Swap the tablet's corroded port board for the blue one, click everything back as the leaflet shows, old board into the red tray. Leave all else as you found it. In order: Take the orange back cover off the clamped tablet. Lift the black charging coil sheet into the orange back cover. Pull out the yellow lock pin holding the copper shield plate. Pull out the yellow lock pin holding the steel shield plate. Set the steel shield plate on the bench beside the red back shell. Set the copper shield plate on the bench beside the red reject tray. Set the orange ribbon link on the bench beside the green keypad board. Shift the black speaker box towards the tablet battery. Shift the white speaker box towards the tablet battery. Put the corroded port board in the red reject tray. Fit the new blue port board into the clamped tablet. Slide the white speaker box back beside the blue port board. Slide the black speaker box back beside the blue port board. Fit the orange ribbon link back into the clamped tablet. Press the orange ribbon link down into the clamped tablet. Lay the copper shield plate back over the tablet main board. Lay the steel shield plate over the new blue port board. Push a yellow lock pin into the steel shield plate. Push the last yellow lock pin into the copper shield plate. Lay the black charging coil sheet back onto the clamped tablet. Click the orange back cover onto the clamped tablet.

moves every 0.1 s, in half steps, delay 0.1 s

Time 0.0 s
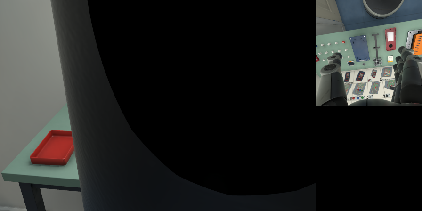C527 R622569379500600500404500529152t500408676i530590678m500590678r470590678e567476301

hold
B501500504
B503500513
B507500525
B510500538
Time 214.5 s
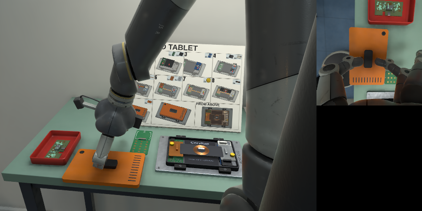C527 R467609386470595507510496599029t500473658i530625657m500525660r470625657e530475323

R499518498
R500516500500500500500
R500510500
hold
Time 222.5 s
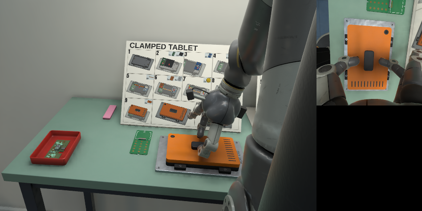C527 R534608401469595507509496599050t500462659i530620661m500536662r470623658e542475325

R500492500
R500478500
R500460500
R502442499
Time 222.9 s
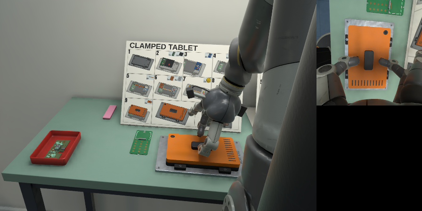C527 R534606401469595507509495599050t500462659i530625657m500536662r470622659e542474323

R501432487r500503497
R500430467
R500442456
R502462455
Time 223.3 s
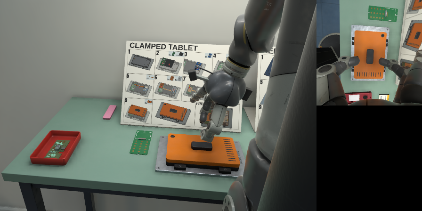C527 R534592397469595508509495599050t500462659i530625657m500536662r470622659e541472310

R502482466
R500494485
hold
hold
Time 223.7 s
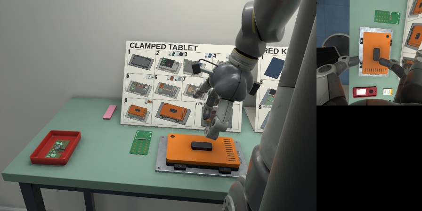C527 R534586390469595508509495599050t500462659i530625657m500536662r470622659e540472300

hold
hold
hold
hold
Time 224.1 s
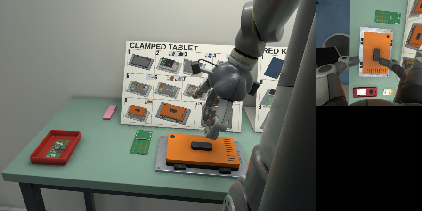C527 R534586390469595507509495599050t500462659i530625657m500536662r470622659e540472301

hold
hold
hold
hold
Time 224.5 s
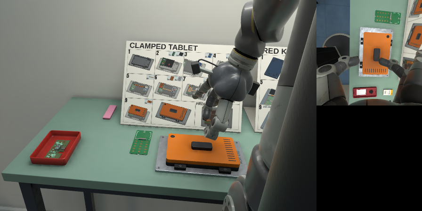C527 R534586390469595507509496599050t500462659i530625657m500536662r470622659e540472301

hold
hold
hold
hold
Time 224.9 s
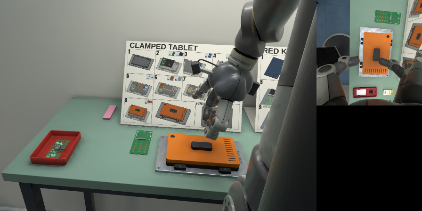C527 R534586390469595507509496599050t500462659i530625657m500536662r470622659e540472301

done
